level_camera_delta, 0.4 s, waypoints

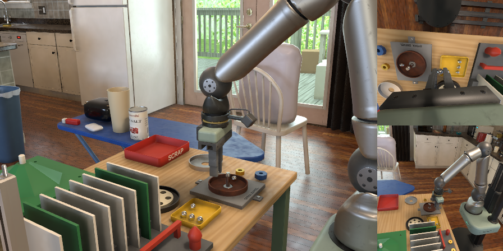R 58 417 899, 0 100 1, -43 1 -90, 15. Base. Camera 533, -1 32 95, 100 2 0

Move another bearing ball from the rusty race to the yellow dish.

R479573473499517500497 B500500500
